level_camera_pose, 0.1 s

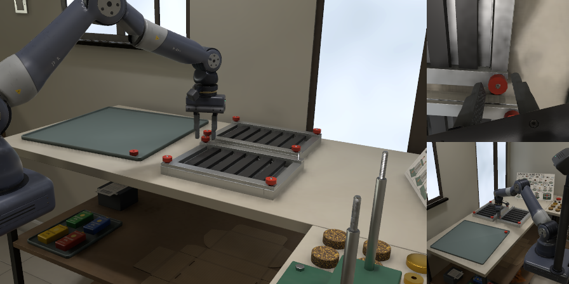R -18 391 1268, 0 100 -1, -99 0 14, 38. Base. Camera 445, 0 31 95, 100 -1 0
R496598567500600499401500514038 B500500500

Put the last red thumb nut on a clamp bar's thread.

R496593567500600499401500514038
